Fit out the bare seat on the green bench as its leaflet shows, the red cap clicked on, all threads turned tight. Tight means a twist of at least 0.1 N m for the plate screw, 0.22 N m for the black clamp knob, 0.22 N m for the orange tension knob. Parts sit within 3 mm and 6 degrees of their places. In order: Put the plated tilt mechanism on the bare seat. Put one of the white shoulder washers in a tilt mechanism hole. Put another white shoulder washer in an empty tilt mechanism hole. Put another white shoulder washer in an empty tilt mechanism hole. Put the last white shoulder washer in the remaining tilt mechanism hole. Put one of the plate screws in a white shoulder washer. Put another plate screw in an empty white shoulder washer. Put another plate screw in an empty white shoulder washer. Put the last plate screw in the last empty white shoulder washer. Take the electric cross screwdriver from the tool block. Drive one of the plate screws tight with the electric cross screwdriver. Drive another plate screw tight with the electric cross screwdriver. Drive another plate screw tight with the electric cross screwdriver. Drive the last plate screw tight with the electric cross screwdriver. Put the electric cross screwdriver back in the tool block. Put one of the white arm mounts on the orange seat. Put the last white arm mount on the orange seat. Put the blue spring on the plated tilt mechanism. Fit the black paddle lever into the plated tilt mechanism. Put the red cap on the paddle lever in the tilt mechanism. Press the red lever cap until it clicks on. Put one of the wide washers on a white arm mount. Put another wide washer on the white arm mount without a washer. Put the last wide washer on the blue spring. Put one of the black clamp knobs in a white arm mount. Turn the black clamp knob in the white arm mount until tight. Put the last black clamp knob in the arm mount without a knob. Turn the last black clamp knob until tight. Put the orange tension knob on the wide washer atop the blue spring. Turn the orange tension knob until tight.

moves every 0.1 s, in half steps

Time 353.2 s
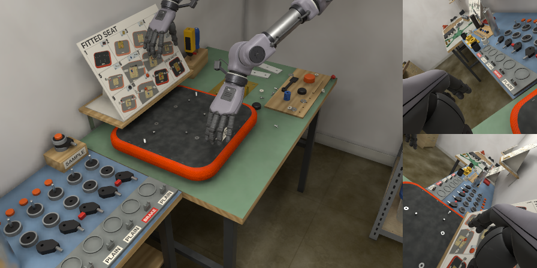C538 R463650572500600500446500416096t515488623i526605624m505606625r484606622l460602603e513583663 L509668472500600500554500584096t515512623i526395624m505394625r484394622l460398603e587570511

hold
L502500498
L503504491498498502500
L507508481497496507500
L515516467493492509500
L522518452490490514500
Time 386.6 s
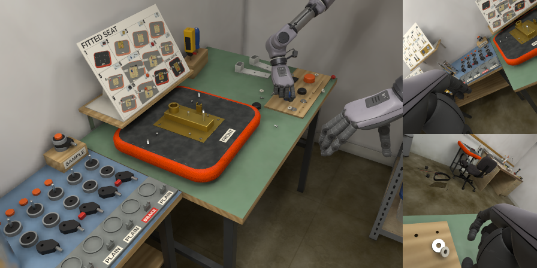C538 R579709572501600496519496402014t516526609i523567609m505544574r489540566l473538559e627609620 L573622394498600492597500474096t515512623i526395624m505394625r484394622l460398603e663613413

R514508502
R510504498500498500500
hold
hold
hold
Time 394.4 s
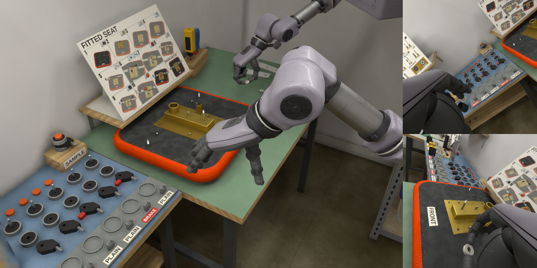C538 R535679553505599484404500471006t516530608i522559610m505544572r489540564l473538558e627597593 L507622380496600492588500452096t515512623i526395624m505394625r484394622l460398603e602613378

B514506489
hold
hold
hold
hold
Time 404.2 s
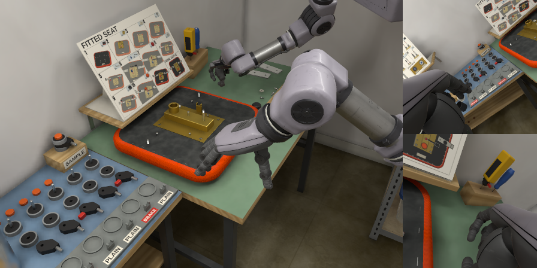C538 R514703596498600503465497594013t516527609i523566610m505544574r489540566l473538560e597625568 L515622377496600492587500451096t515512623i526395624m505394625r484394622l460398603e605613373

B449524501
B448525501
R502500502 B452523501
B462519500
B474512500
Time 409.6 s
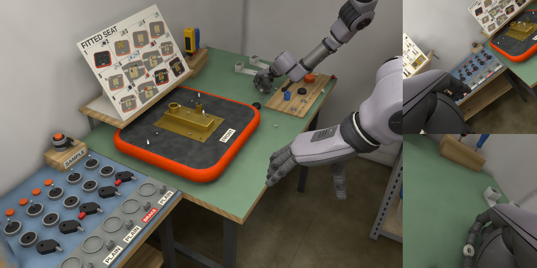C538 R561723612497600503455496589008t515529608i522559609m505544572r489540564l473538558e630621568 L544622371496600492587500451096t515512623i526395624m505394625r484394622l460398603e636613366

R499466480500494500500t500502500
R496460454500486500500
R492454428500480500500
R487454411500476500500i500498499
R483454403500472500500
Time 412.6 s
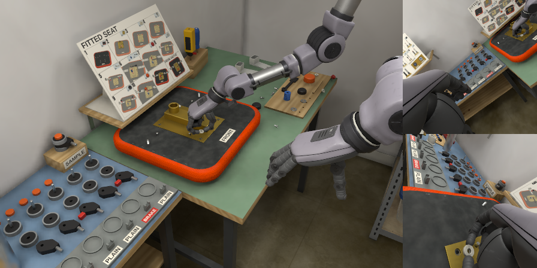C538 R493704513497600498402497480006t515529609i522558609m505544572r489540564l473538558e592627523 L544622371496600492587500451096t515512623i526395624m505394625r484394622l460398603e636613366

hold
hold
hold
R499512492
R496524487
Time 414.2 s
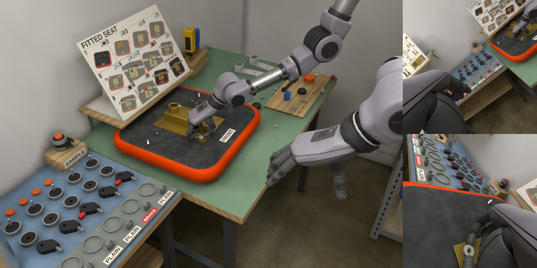C538 R492709511497600498402497480006t515529609i522558609m505544572r489540564l473538558e589626521 L544622371496600492587500451096t515512623i526395624m505394625r484394622l460398603e636613366

hold
hold
Ri500499500
Rt500501500
Rt500499500i500501500
hold
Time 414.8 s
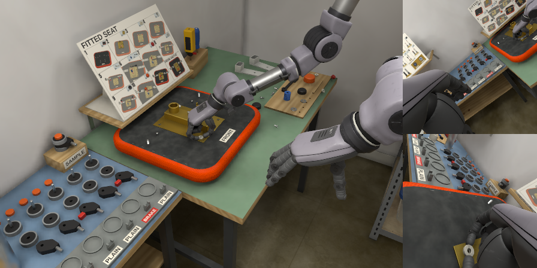C538 R492709511497600498402497480007t515529609i522558610m505544572r489540564l473538558e589626521 L544622371496600492587500451096t515512623i526395624m505394625r484394622l460398603e636613366

Rt500498500i500501500
Rt500498500i500501500
Rt500496500i500503500
Rt500494501i500507500m500500501r500500501l500500501
Rt501496500
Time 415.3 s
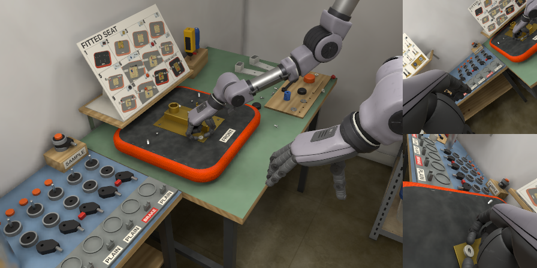C538 R492709511497600498402497480013t515525608i522562610m505544572r489540564l473538558e589626521 L544622371496600492587500451096t515512623i526395624m505394625r484394622l460398603e636613366

Rt500499500r500500502
Rt500501500m500500501l500500501
Rt500501500
hold
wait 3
R501500494
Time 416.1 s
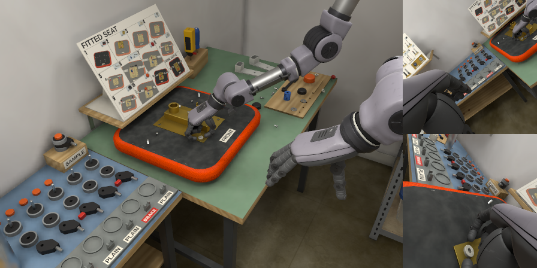C538 R492709511497600498402497480015t515524608i523566610m505544574r489540566l473538559e589626521 L544622371496600492587500451096t515512623i526395624m505394625r484394622l460398603e636613366

R500500488
R499500484t500501500
R497500482
R495500481
R494500487
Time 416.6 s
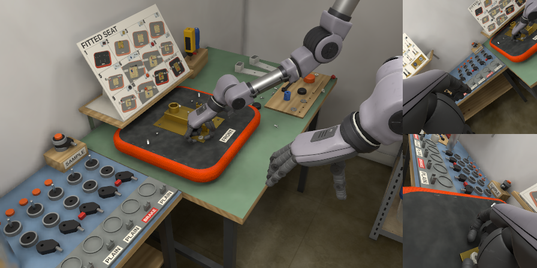C538 R492709507497600498402497480015t515525608i523566610m505544574r489540566l473538559e588625519 L544622371496600492587500451096t515512623i526395624m505394625r484394622l460398603e636613366

R493500495t500501500
R494500501
R494500503
R497500505
Rt500501500
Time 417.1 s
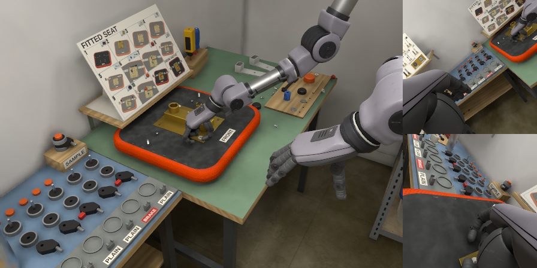C538 R490709507497600498402497480014t515526608i523566610m505544574r489540566l473538559e586624518 L544622371496600492587500451096t515512623i526395624m505394625r484394622l460398603e636613366

hold
R502500498
R503500495
R505500495
hold
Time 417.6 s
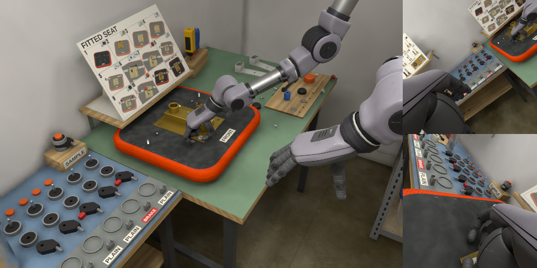C538 R491709507497600498402497480013t515527608i523566610m505544574r489540566l473538559e587625518 L544622371496600492587500451096t515512623i526395624m505394625r484394622l460398603e636613366

hold
hold
hold
R500478500
R502456502500498500500
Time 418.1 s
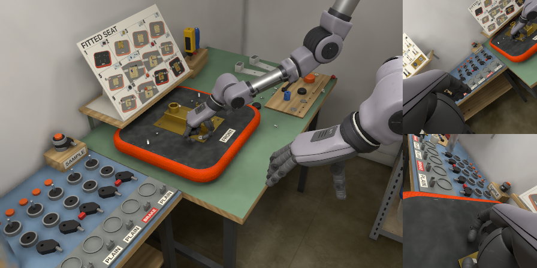C538 R491705507497600498402497480013t515527608i523566610m505544574r489540566l473538559e588625518 L544622371496600492587500451096t515512623i526395624m505394625r484394622l460398603e636613366

R516446507498492500500
R533448513498482498500
R554466517495472497500
R565486521495464495500
R569500525495462495500
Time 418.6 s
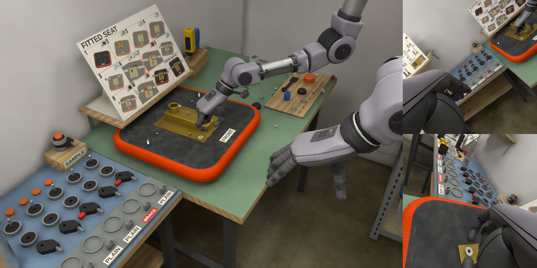C538 R503696510500600496409498458013t515527608i523566610m505544574r489540566l473538559e602630526 L544622371496600493587500451096t515512623i526395624m505394625r484394622l460398603e636613366

R569502525493460495500
R569502525493460495500
R568502527495460493500
R566504527495462493500
R563504526495462493500
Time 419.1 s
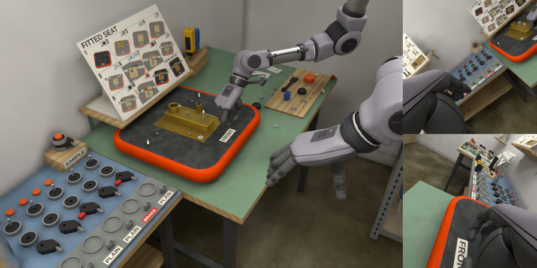C538 R521697517506599492429499429013t515527608i523566610m505544574r489540566l473538559e611630542 L544622371496600493587500451096t515512623i526395624m505394625r484394622l460398603e636613366

R566506527497460492500
R564506530497460492500
R562506530497462492500
R560506528499462492500
R562506528498460490500
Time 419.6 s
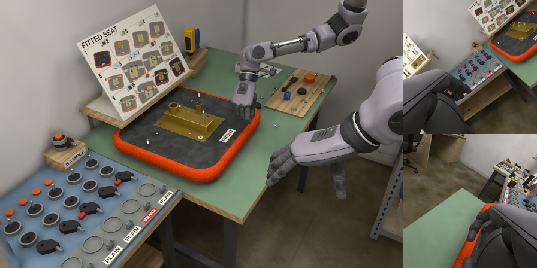C538 R539698524515599494460501408013t515527608i523566610m505544574r489540566l473538559e616628554 L544622371496600492587500451096t515512623i526395624m505394625r484394622l460398603e636613366

R562506528498460490500
R558506531499462492500
R558508531501462492500
R558506529501462492500
R558506531501462492500
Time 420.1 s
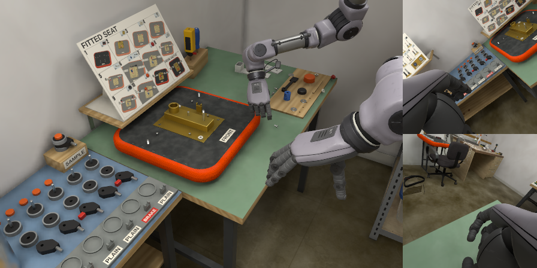C538 R555699531522598501495502400013t515527608i523566610m505544574r489540566l473538559e618626559 L544622371496600492587500451096t515512623i526395624m505394625r484394622l460398603e636613366

R558506531503462491500
R554508529503462493500
R554508529503462493500
R556508531505462493500
R556506531505462493500
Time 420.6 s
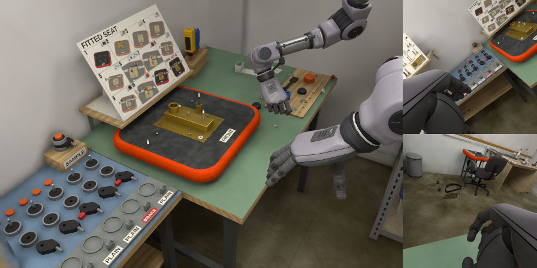C538 R571701540525596512530504405013t515527608i523566610m505544574r489540566l473538559e621626560 L544622371496600492587500451096t515512623i526395624m505394625r484394622l460398603e636613366

R552506530505462493500
R550506532505462493500
R552508532505462493500
R550508532505462495500
R551508534507462495500
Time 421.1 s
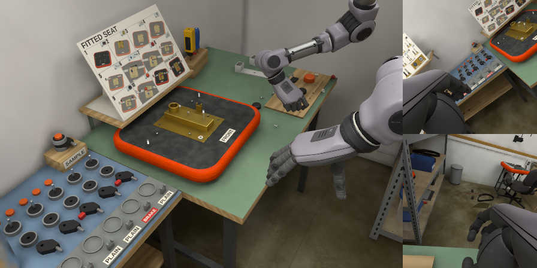C538 R584703549524594525562505421013t515527608i523566610m505544574r489540566l473538559e627627557 L544622371496600492587500451096t515512623i526395624m505394625r484394622l460398603e636613366

R551506534508462497500
R551506534508462497500
R551508534508462497500
R549508536508462497500
R547508537508462499500
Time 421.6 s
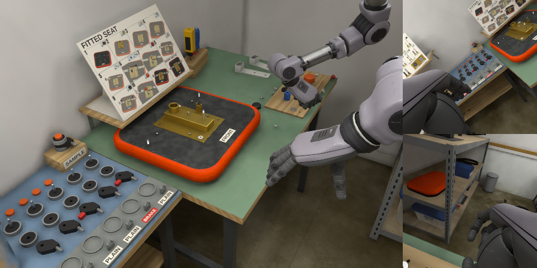C538 R598705559515592537585507448013t515527608i523566610m505544574r489540566l473538559e637627552 L544622371496600492587500451096t515512623i526395624m505394625r484394622l460398603e636613366

R547508537508462499500
R547510537508462499500
R547510538508462499500
R543508539508462501500
R543508539508460501500
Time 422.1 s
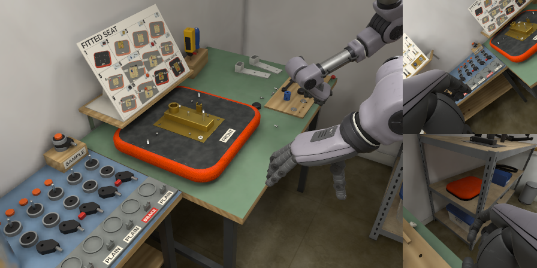C538 R609707570501589546598509482013t515527608i523566610m505544574r489540566l473538559e650624548 L544622371496600492587500451096t515512623i526395624m505394625r484394622l460398603e636613366

R543510539509462503500
R544510541507462503500
R542510541507462503500
R542510541507464503500
R540510542507464505500
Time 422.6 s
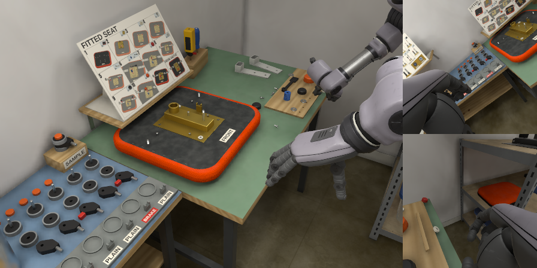C538 R620710581483586548598510517013t515527608i523566610m505544574r489540566l473538559e663618547 L544622371496600492587500451096t515512623i526395624m505394625r484394622l460398603e636613366

R540510544507462505500
R540510546507462505500
R538510546505462505500
R537510548505462505500
R537512548505462505500
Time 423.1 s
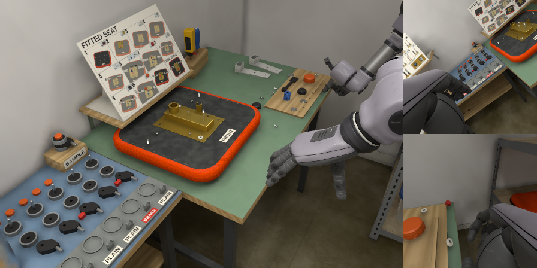C538 R629712593463582544586512550013t515527608i523566610m505544574r489540566l473538559e673610551 L544622371496600492587500451096t515512623i526395624m505394625r484394622l460398603e636613366

R534512543505466507500
R529512538503470506500
R519510527501478504500
R511508516500488502500
R508506509500494502500
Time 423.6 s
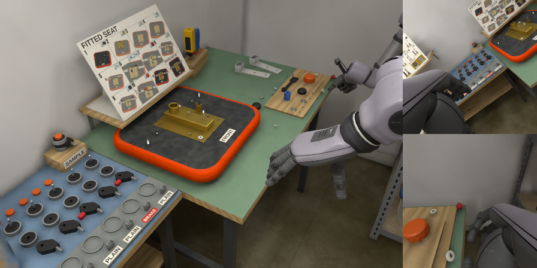C538 R635715600452580537573513567013t515527608i523566610m505544574r489540566l473538559e675605555 L544622371496600492587500451096t515512623i526395624m505394625r484394622l460398603e636613366

hold
R500500502500498500500
hold
hold
R493506507504494497500t500499500i500501500
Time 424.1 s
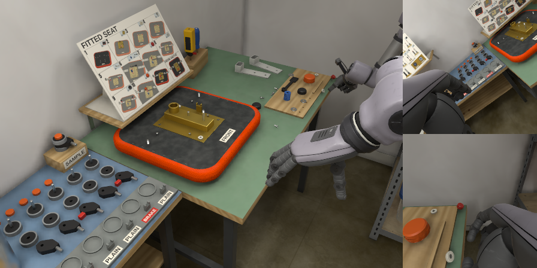C538 R635715601451580536572513568013t515527608i523566610m505544574r489540566l473538559e675605556 L544622371496600492587500451096t515512623i526395624m505394625r484394622l460398603e636613366

R484512515509488494500
R477516518511484492500
R475518519513482492500
R477518518513482492500
R480520516513484492500
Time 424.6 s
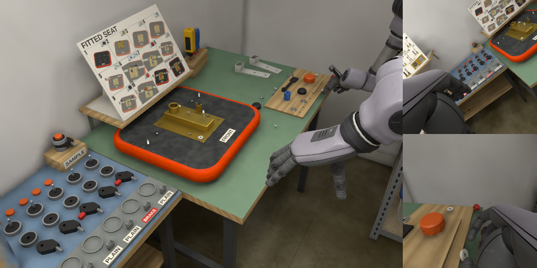C538 R629720606452579537561500579014t515526608i523567610m505544574r489540566l473538559e668611556 L544622371496600492587500451096t515512623i526395624m505394625r484394622l460398603e636613366

R488524510507488495500
R493526505504494497500
R498516502
R500504500500500500500
R500502500
hold
Rt500502500i500499500
Rt500505500i500495500
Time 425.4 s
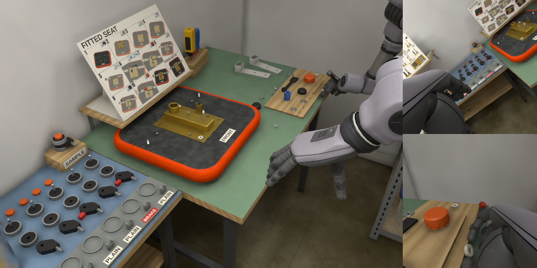C538 R628724607451579537557496582014t516526608i523567609m505544574r489540566l473538559e663615555 L544622371496600492587500451096t515512623i526395624m505394625r484394622l460398603e636613366

hold
Ri499495500
Ri499496500
Rt499501500i499496500
Rt499502500i499496500
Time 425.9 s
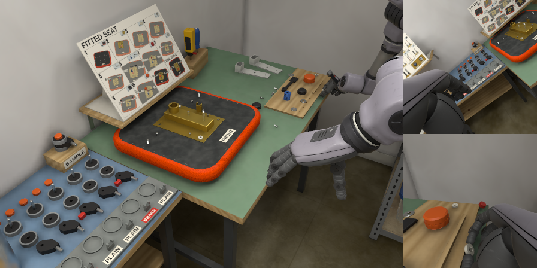C538 R628724607451579537557496582006t516531608i522560609m505544574r489540566l473538559e663615555 L544622371496600492587500451096t515512623i526395624m505394625r484394622l460398603e636613366

Rt499499500i500501500
Ri500501500m500500499r500500499l500500499
hold
Rt500501500i500499500m500500498r500500498
hold
hold
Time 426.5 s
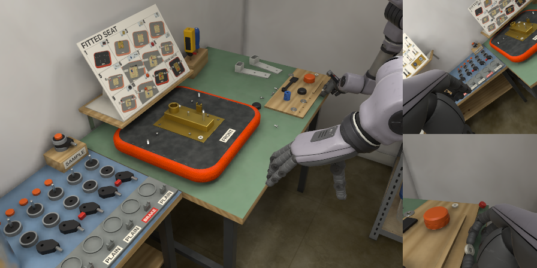C538 R628724607451579537557497582006t516531608i522560609m505544572r489540564l473538558e663615555 L544622371496600492587500451096t515512623i526395624m505394625r484394622l460398603e636613366

R500492500
R498482498
R496474499500504500500
R491470495500510500500
R484474493500518498500
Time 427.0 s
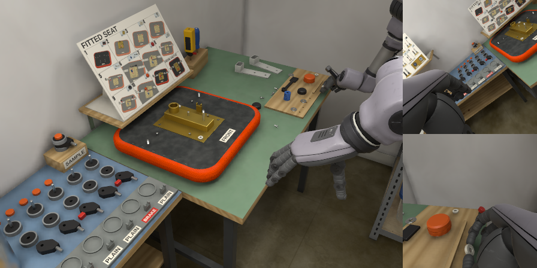C538 R626718606454579539561497579006t516531608i522560609m505544572r489540564l473538558e667612556 L544622371496600492587500451096t515512623i526395624m505394625r484394622l460398603e636613366

R478480488498526498500
R471482483498532498500
R470484481497536496500
R468488481497538496500
R466490481497540496500
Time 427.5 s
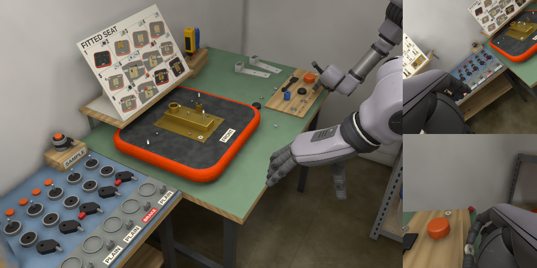C538 R620714602470582549583497556006t516531608i522560609m505544572r489540564l473538558e664615554 L544622371496600492587500451096t515512623i526395624m505394625r484394622l460398603e636613366

R464490482497538496500
R464490482495538497500
R467490483495540497500
R465490484496540499500
R465492484496540499500
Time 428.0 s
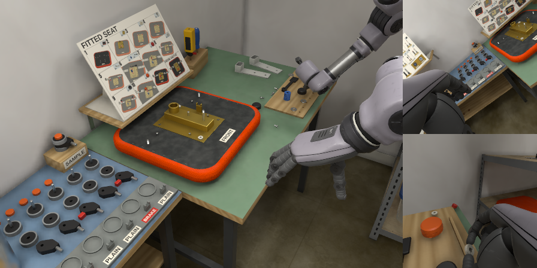C538 R611711597490584553597497524006t516531608i522560609m505544572r489540564l473538558e652621555 L544622371496600492587500451096t515512623i526395624m505394625r484394622l460398603e636613366

R465494484496540499500
R465492486496540499500
R467492485496540499500
R467494485496538499500
R467494485496540499500
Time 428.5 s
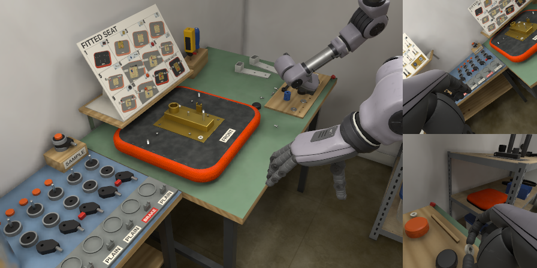C538 R603710593509587549599496488006t516531608i522560609m505544572r489540564l473538558e638624559 L544622371496600492587500451096t515512623i526395624m505394625r484394622l460398603e636613366

R465494486496540501500
R467494487496538501500
R469494485494538501500
R467494485494540501500
R467494485494540503500
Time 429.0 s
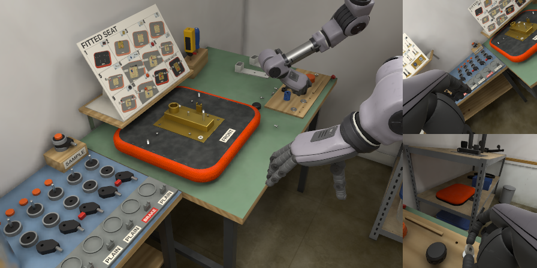C538 R595708588525589539588496453006t516531608i522560609m505544572r489540564l473538558e625624564 L544622371496600492587500451096t515512623i526395624m505394625r484394622l460398603e636613366

R469494485496540503500
R469496487496540503500
R467496485494538503500
R467494487494538503500
R469496487497540505500
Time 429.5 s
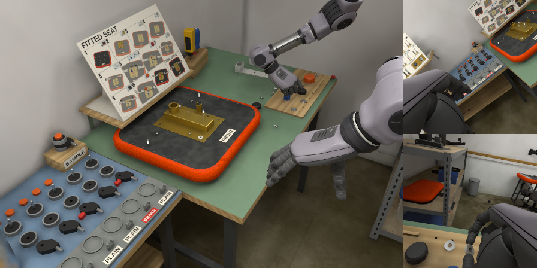C538 R587707584534590526566496425006t516531608i522560609m505544572r489540564l473538558e615621570 L544622371496600492587500451096t515512623i526395624m505394625r484394622l460398603e636613366

R469496485497540505500
R471496485497540505500
R471496487497538505500
R471496487497538505500
R469496485497538505500
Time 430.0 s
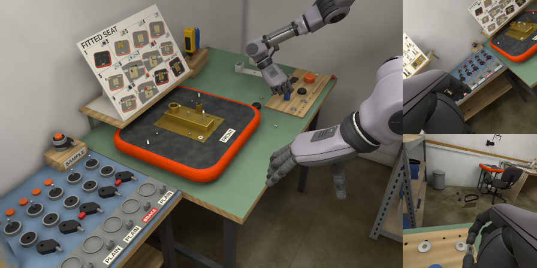C538 R579706579537592511535497406006t516531608i522560609m505544572r489540564l473538558e611617575 L544622371496600492587500451096t515512623i526395624m505394625r484394622l460398603e636613366

R471496485497538505500
R471496487499540506500
R473496486499540506500
R471496485499538506500
R471498485499538506500
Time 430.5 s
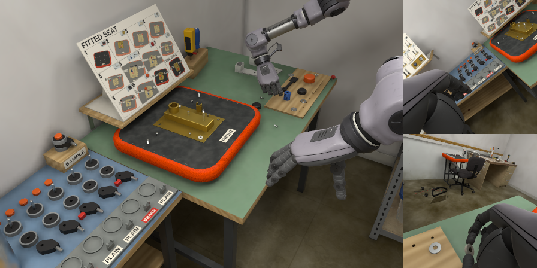C538 R571705575534594497500497400006t516531608i522560609m505544572r489540564l473538558e611613581 L544622371496600492587500451096t515512623i526395624m505394625r484394622l460398603e636613366

R473498484499540506500
R473496486501538504500
R473498486501538504500
R471498485501540506500
R475498484501538506500
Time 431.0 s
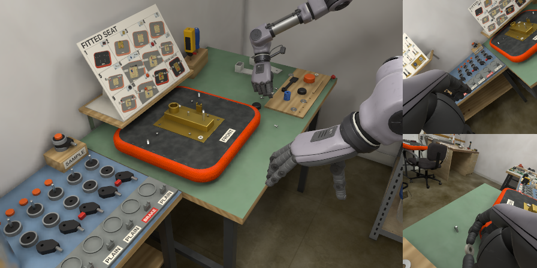C538 R563704571527595487464497407006t516531608i522560609m505544572r489540564l473538558e616610585 L544622371496600492587500451096t515512623i526395624m505394625r484394622l460398603e636613366

R475498484501538506500
R473498482503540506500
R473498484503540506500
R473498484503538506500
R473498484503538506500
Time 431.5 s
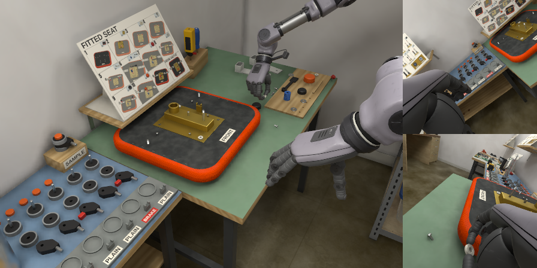C538 R555704566517597481434497425006t516531608i522560609m505544572r489540564l473538558e622608588 L544622371496600492587500451096t515512623i526395624m505394625r484394622l460398603e636613366

R473498482503538506500
R473498482505540503500
R473498482505538503500
R473500482505538503500
R473500482505538503500
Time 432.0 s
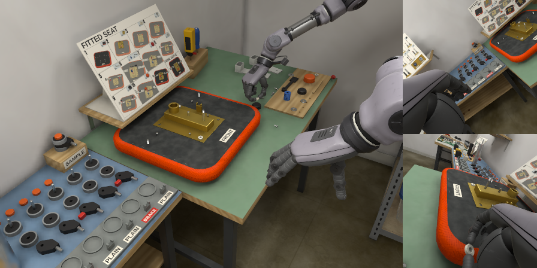C538 R547703562508598480412497454006t516531608i522560609m505544572r489540564l473538558e629610585 L544622371496600492587500451096t515512623i526395624m505394625r484394622l460398603e636613366

R472500480505540503500
R472498480507540503500
R475498482507536503500
R484500489505522503500
hold
